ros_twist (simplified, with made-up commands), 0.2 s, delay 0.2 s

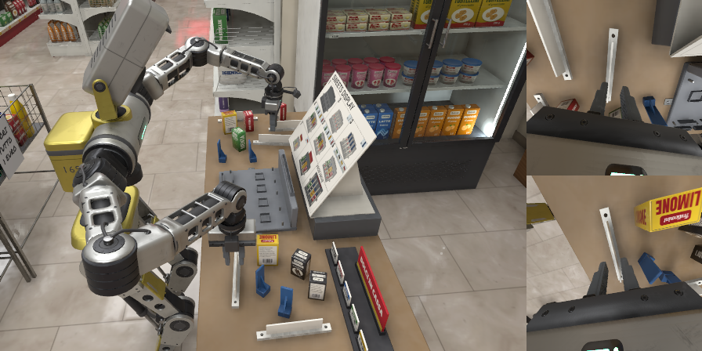R 345 -294 83, 0 0 -100, 100 -7 0, 24. L 515 349 94, -1 0 -100, -28 -96 0, 23. Base. Camera 368 -940 844, 6 79 -61, 100 -9 -1

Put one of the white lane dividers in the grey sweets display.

right_twist: {linear: {x: 0.000, y: 0.000, z: 0.000}, angular: {x: 0.00, y: 0.00, z: 0.00}}
right_gripper: {position: 0.024}
left_twist: {linear: {x: 0.005, y: 0.003, z: -0.004}, angular: {x: -0.02, y: -0.01, z: 0.03}}
left_gripper: {position: 0.023}
cmd_vel: {linear: {x: 0.000, y: 0.000}, angular: {z: 0.00}}
